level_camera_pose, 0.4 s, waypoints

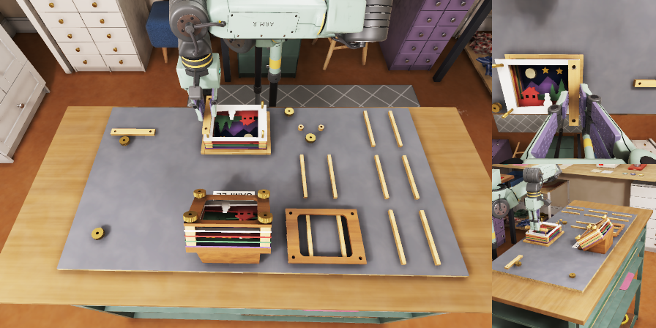R -106 543 498, 0 100 0, -100 0 2, 17. Base. Camera 1508, -2 85 53, 100 2 0
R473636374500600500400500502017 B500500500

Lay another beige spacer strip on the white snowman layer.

R474638374500600500400500503012
